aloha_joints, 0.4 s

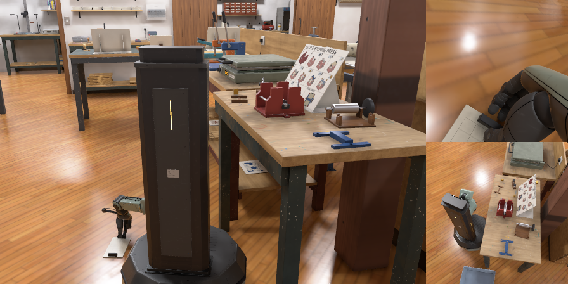R joints -56 24 52 -20 -60 62, 441 468 36, -22 5 -97, 97 5 -22, 24, tips 19 35 149, 30 78 150, 8 78 149, -14 48 80. Torso joints 45. Base. Camera -1507 -285 1300, 94 9 -32, 10 -100 0
[-0.973, 0.417, 0.912, -0.349, -1.051, 1.081, 0.20, 0.019, 0.035, 0.149, 0.030, 0.078, 0.150, 0.008, 0.078, 0.149, -0.014, 0.048, 0.080, 0.045, 0.000, 0.000, 0.000]

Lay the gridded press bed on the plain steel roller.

[-0.971, 0.435, 0.843, -0.356, -1.003, 1.099, 0.21, 0.020, 0.035, 0.149, 0.031, 0.077, 0.150, 0.008, 0.078, 0.150, -0.014, 0.049, 0.079, 0.045, 0.000, 0.000, 0.000]
